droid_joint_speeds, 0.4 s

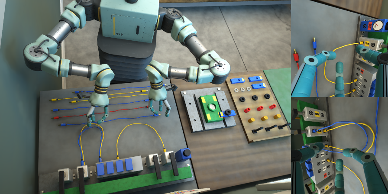R joints 96 25 -107 123 77 -110 -15, 560 -108 131, 72 -9 -69, -60 41 -69, 38, tips 0 -47 147, 15 9 147, -15 9 146. L joints 99 39 -104 136 103 -123 9, 471 208 134, 49 28 -82, 51 68 53, 38, tips 0 47 147, 15 -9 147, -15 -8 147. Torso joints 370. Base. Camera 885 28 1134, -43 9 -90, -7 99 13

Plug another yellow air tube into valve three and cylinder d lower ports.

[-0.05, 0.06, 0.02, -0.06, -0.09, 0.11, -0.14, 0.73, 0.000, 0.000, 0.000, 0.000, 0.000, 0.000, 0.000, 0.000, 0.000, -0.02, -0.07, 0.01, -0.11, 0.01, 0.01, -0.05, 0.73, 0.000, 0.000, 0.000, 0.000, 0.000, 0.000, 0.000, 0.000, 0.000, 0.000, -0.103, 0.140, -0.186]
